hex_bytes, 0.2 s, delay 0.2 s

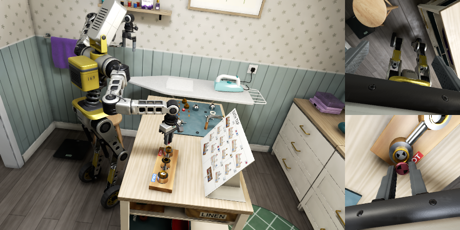R 59 736 905, 0 100 0, -68 0 -73, 22. L -279 494 1687, 0 100 0, 73 0 -69, 110. Base. Camera 852, 6 53 84, 99 -11 0

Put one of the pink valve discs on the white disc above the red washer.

853803894800800800D36800800800800800800000800800800
